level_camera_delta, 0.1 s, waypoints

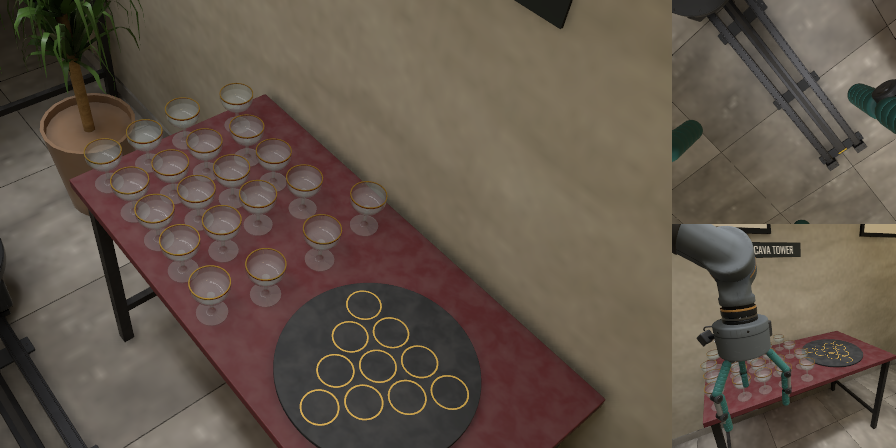R -708 1106 1008, 0 100 0, 72 0 69, 128. Base. Camera 1416, 6 75 66, 100 -8 0

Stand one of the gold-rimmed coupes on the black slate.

R501500501 B536498538
